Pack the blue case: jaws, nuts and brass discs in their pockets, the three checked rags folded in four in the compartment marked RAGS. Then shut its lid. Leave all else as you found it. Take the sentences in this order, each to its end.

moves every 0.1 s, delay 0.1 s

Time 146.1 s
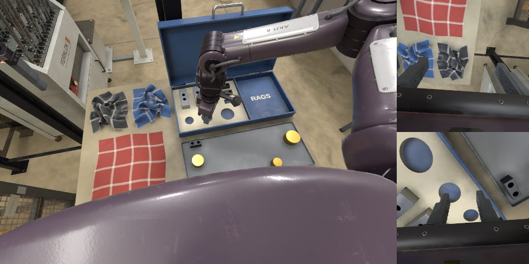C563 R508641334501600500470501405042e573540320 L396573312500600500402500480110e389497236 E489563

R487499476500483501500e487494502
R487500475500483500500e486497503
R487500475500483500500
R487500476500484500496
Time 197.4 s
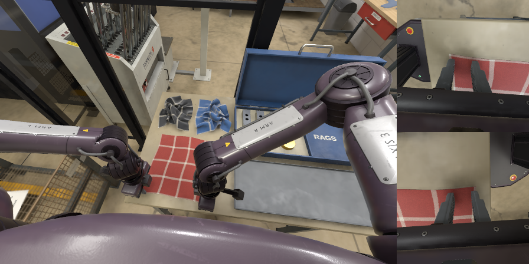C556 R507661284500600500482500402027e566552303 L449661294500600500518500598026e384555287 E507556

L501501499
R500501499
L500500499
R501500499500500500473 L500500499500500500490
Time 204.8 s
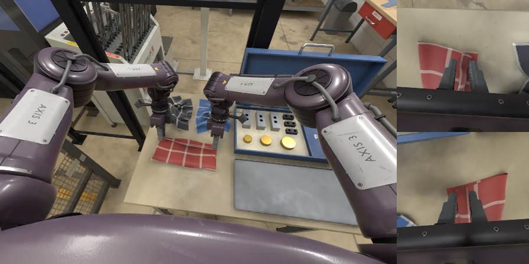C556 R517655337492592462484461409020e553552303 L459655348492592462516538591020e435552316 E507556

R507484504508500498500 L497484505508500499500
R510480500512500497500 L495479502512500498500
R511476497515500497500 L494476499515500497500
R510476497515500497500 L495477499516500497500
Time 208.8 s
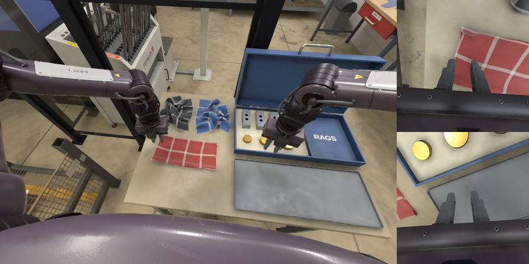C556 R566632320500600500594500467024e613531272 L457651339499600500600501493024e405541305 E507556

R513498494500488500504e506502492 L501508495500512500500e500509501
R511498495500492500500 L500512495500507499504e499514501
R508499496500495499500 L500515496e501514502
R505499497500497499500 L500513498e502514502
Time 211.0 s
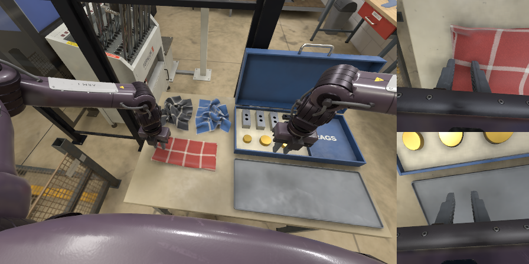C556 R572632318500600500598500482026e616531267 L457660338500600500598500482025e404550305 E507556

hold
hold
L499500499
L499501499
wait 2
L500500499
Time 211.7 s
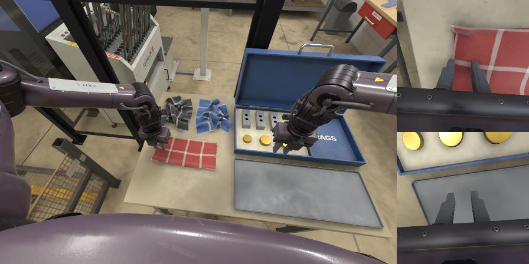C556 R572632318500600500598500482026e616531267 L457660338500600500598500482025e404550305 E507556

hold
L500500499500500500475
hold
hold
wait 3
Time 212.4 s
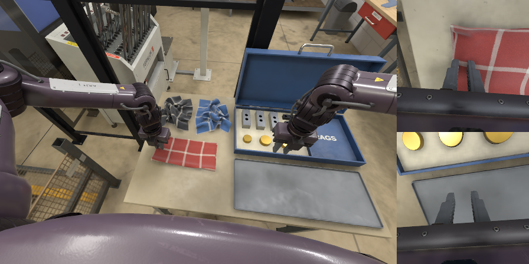C556 R572632318500600500598500482026e616531267 L457661338500600500598500482000e404550305 E507556

L500500499
hold
hold
hold
L500499499500500500526
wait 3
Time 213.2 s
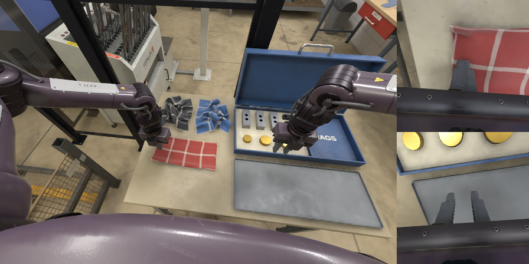C556 R572632318500600500598500482026e616531267 L457661338500600500598500482000e404550306 E507556

hold
hold
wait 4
L499500499
L499502499
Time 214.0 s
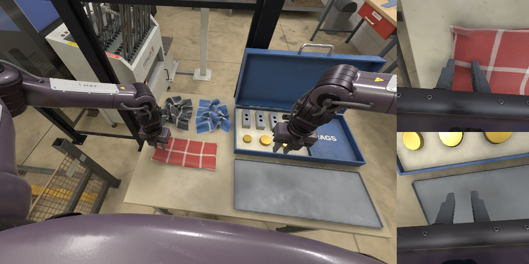C556 R572632318500600500598500482026e616531267 L457661338500600500598500482026e404550306 E507556

hold
L500501499
hold
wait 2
L500501499
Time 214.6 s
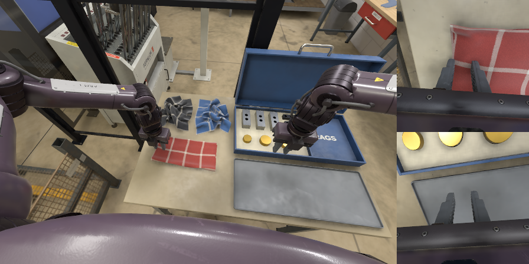C556 R572632318500600500598500482026e616531268 L457661338499600500598501482026e404550306 E507556

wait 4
L500502499500500500490
L500501499500500500490
L499501499500500500490
L499501499500500500490
L500501498500500500492
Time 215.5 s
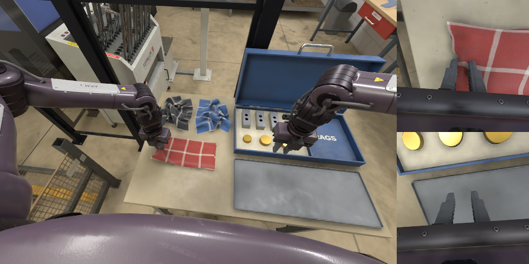C556 R572632318500600500598500482026e616531268 L457661338499600500598501482016e404550306 E507556

L500501499501500500492
L500501499500500499492
L500501498500500499493
hold
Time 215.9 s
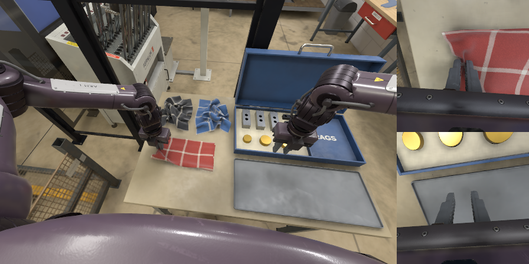C556 R572632318500600500598500482026e616531268 L457661338500600500598500482007e404551306 E507556

hold
hold
hold
L499502499
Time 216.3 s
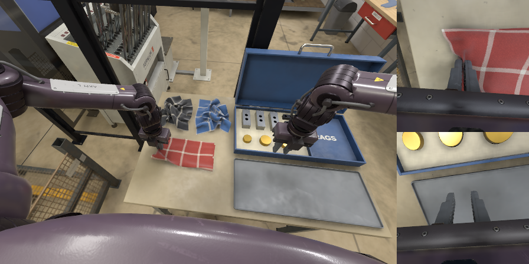C556 R572632318500600500598500482026e616531268 L457661338500600500598500482003e404551306 E507556

L499501499500500500495
hold
hold
L499502499
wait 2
L501500499
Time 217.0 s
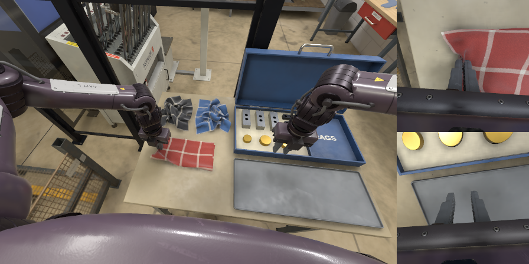C556 R572632318500600500598500482026e616531268 L457661338500600500598500482002e404551306 E507556

L503498498
L506494498
L508490498
L510487497
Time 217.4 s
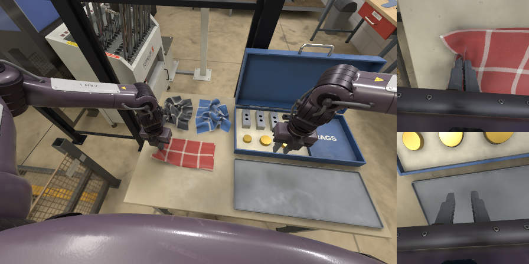C556 R572632318500600500598500482026e616531267 L459659337500600500598500482002e405550306 E507556

L512486496
L512486497
L510487498499499500500
L508490498
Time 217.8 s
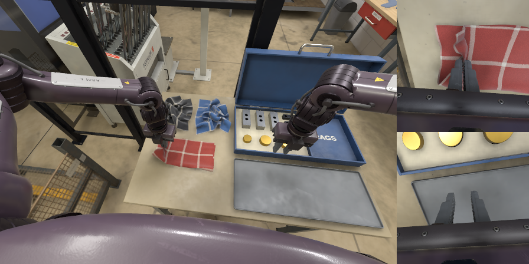C556 R572632318500600500598500482026e616531267 L464653336500600500598500483002e407548307 E507556

L506492497
L505494498
L503496499
L501497499
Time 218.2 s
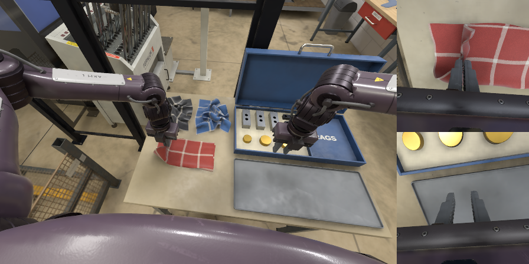C556 R572632318500600500598500482026e616531267 L467651336500600499599500483002e408547308 E507556

hold
hold
L499500499
hold
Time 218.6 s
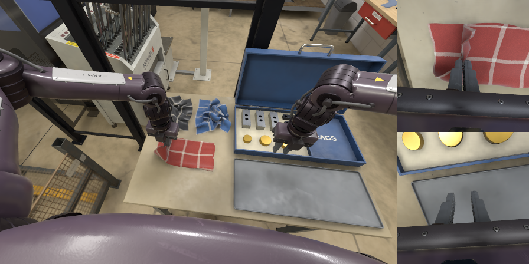C556 R572632318500600500598500482026e616531267 L467650336500600499599500483002e408547308 E507556

hold
L498500499
L497501500
L496503500
L494504500501500500500
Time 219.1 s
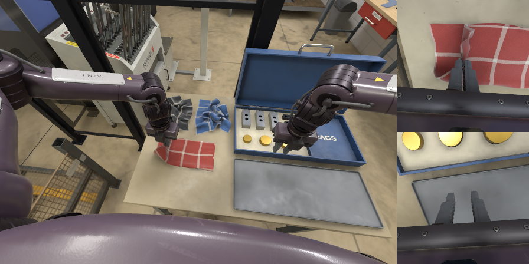C556 R572632318500600500598500482026e616531267 L466651336500600499599500483002e407547307 E507556

L491506500
L490507501
L490508501
L490509501
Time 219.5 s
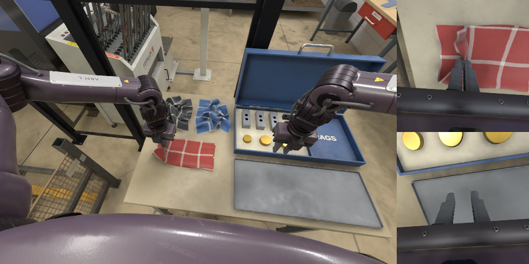C556 R572632318500600500598500482026e616531267 L462654337500600500599500483002e405548306 E507556

L492509500
L495508500
L497506500
L498505500
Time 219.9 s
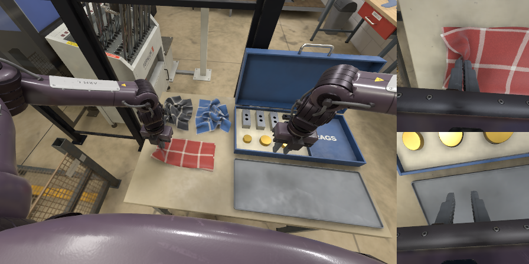C556 R572632318500600500598500482026e616531267 L459658337500600500599500483002e404550306 E507556

L499504499
hold
L500500499
hold
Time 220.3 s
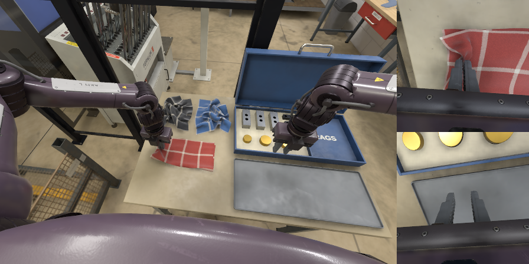C556 R572632318500600500598500482026e616531267 L459660337500600500599500483002e405551306 E507556

hold
L499500499500501499524
hold
L499499499500500500500
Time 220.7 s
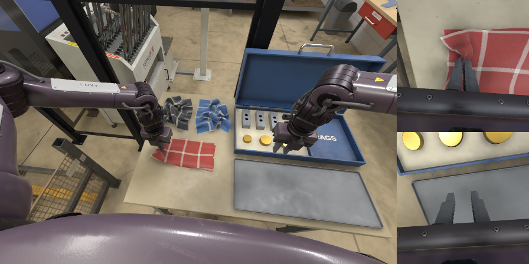C556 R572632318500600500598500482026e616531267 L459660337500600500598500482005e404551306 E507556

L500499499
hold
hold
hold
hold
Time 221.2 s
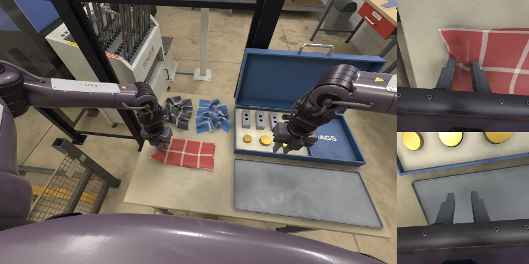C556 R572632318500600500598500482026e616531267 L459660337500600500598500482026e404551306 E507556

L499498499
L498496499501500500504
L497494500
L496493500500500500507
L495492499
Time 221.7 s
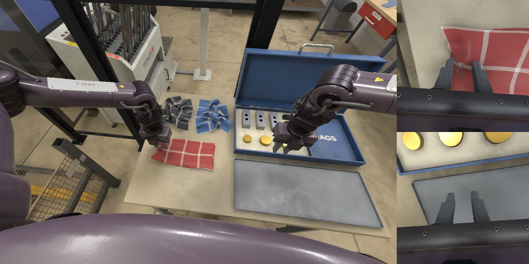C556 R572632318500600500598500482026e616531267 L458658338500600501598500482033e403550305 E507556

L495491499
L495492500
L496493500500499500503
L497495499
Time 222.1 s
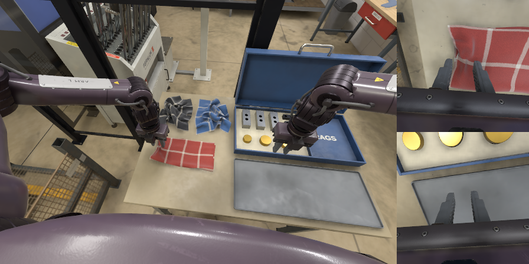C556 R572632318500600500598500482026e616531267 L456654338500600501598500483036e401548303 E507556

hold
L499499499
hold
L500499499
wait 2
L500500499
L500502499
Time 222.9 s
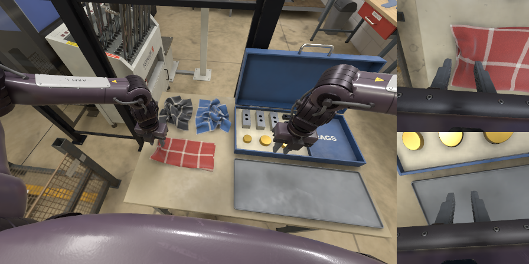C556 R572632318500600500598500482026e616531267 L456654338500600500599500483036e401548303 E507556

L500505499e504500503
L500507499500501499500
L500508499
L499509498499500499500
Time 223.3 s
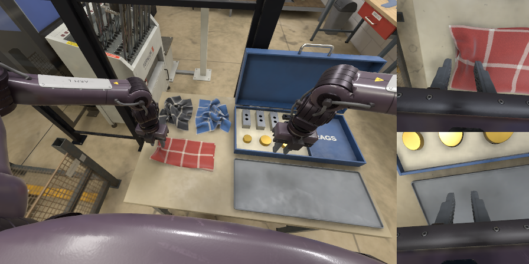C556 R572632318500600500598500482026e616531267 L456656338501600500598499482036e401549304 E507556

L499508499
L499506499500500499500
L500503499
L500502499500500499500
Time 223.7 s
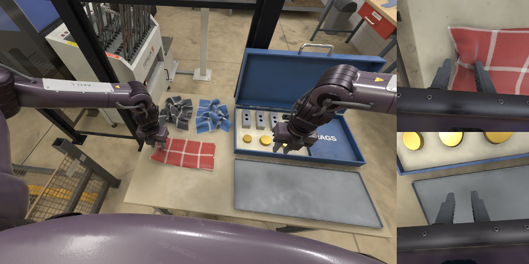C556 R572632318500600500598500482026e616531267 L455660338502600499598498482036e401550304 E507556

hold
hold
hold
L500500499
L500501499
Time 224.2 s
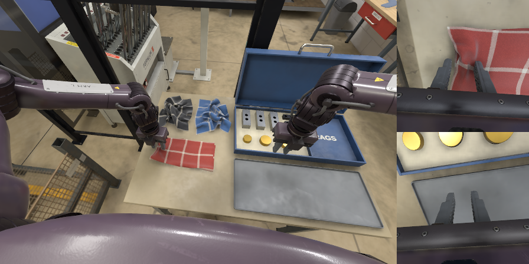C556 R572632318500600500598500482026e616531267 L456660338503600499598497482036e401550304 E507556

L500502499
L500502499
L500502499
L500502499
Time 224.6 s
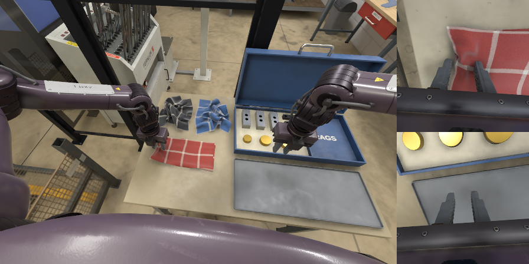C556 R572632318500600500598500482026e616531267 L456662338503600499598497482036e402551304 E507556

L499502499
hold
R500500499
L500501499
L500501499500500500494
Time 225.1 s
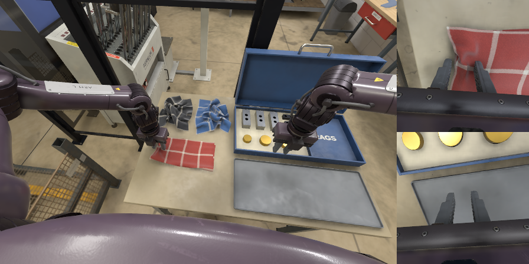C556 R572632318500600500598500482026e616531268 L456662338503600499598497482036e402551304 E507556

hold
L499501498
L499501498500500501504
hold
hold
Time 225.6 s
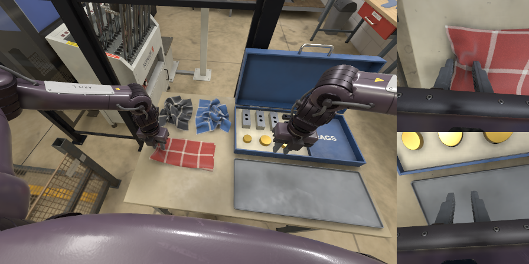C556 R572632318500600500598500482026e616531268 L456662338503600499598497482030e402551304 E507556

hold
hold
hold
hold
hold
hold
hold
hold
L499502499
hold
L499501499
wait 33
L500502498501500500493
L501501498
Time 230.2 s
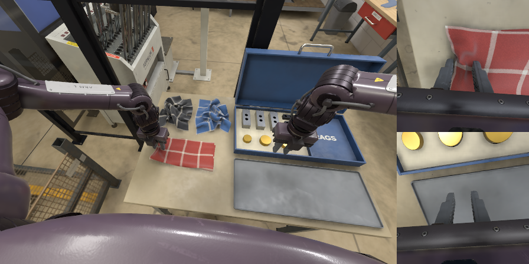C556 R572632318500600500598500482026e616531268 L456662338503600500598497482030e402551304 E507556

L502501498500500500490
L503501498500500500490
L502501498500500501490
L503501498
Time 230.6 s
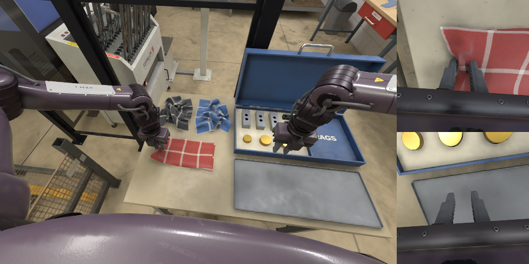C556 R572632318500600500598500482026e616531268 L457661338503600500598497482020e402551305 E507556

L503502498500500500490
L503501498
L502501498500500500493
L503501498500500500495
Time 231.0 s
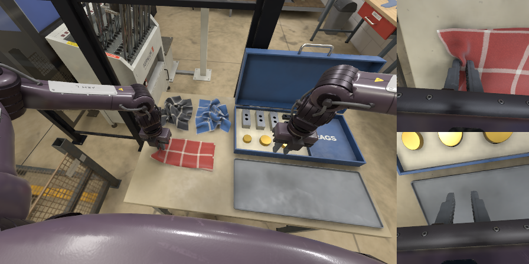C556 R572632318500600500598500482026e616531267 L459661338503600500598497482008e403551305 E507556

L503501498
L502502498
hold
L500501498
